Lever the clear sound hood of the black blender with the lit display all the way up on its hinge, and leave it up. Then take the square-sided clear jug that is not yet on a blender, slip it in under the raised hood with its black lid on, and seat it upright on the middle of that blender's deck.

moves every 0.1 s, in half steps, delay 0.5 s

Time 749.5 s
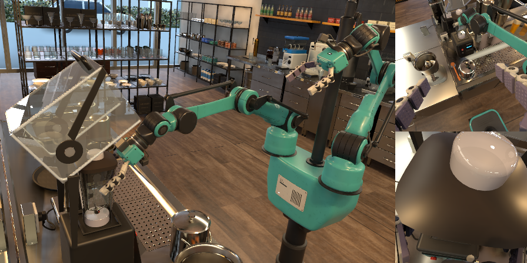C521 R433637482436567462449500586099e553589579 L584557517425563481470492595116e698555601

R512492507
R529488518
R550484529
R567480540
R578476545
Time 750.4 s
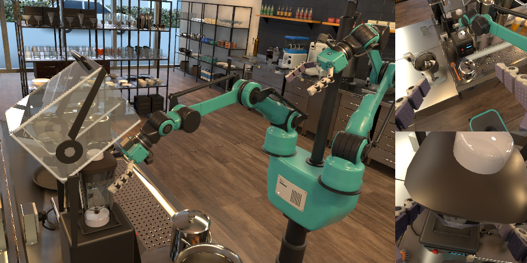C521 R440636486436567462449500586116e558577583 L584557517425563482470492595116e698555601

R608456566
R600458559
R580466549
R555476533
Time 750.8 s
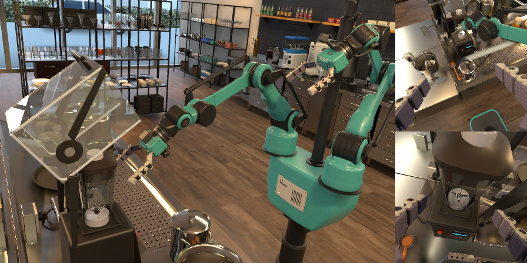C521 R454632495436567461449500586116e568560591 L584557517425563482470492595116e698555601

hold
hold
R504496502
hold
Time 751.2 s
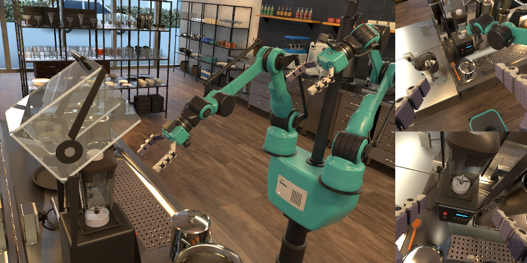C521 R471625505436567461449500586116e581548600 L584557517425563481470492595116e698555600

hold
hold
hold
hold
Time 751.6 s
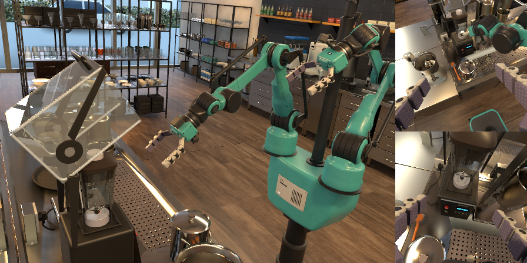C521 R474624506436567462449500586116e583546603 L584557517425563482470492595116e698555600

hold
hold
hold
hold
